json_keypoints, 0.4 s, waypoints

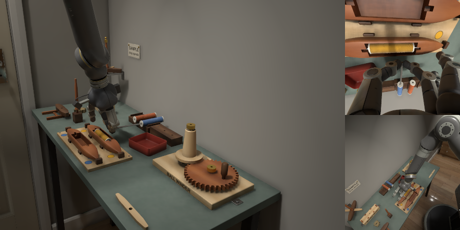R 577 -109 55, 30 4 -95, 43 89 18, 0, tips 0 -14 176, 30 94 176, 0 10 178, -30 95 176. Camera -192 -753 454, 84 43 -34, 46 -89 3
{"arm": {"points": [541.1, -114.0, 169.6, 572.6, -117.8, 53.5, 581.3, -99.9, 57.0], "thumb": [0.0, -14.0, 175.7], "index": [30.3, 93.9, 176.2], "middle": [0.0, 9.5, 177.9], "ring": [-30.3, 94.8, 176.1]}}

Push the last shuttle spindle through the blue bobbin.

{"arm": {"points": [554.1, -121.0, 169.5, 585.7, -124.8, 53.3, 594.3, -107.1, 56.8], "thumb": [0.0, -3.0, 171.1], "middle": [0.0, -7.4, 170.4]}}
